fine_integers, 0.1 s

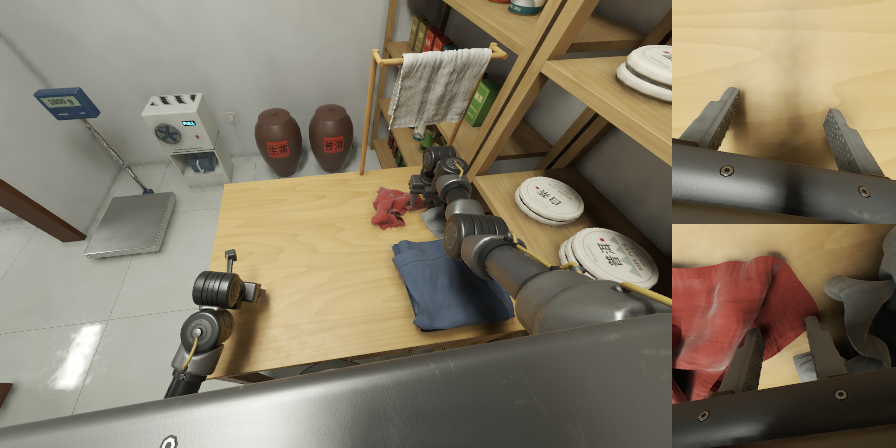R 662 -401 825, 3 -1 -100, -18 -98 0, 39. L 416 206 818, 33 0 -94, -24 -97 -8, 79. Base. Head -9 54. Camera 121 -10 1514, 58 -9 -81, -15 -99 0
66160,-40085,82454,31236,-2868,537,3913,41558,20626,81816,-30336,3853,-5189,7944,0,0,0,-1489,9490

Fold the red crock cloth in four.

66157,-40186,82037,31238,-2868,530,3913,41554,20511,81318,-30238,3899,-5116,8043,-2,0,0,-1507,9486
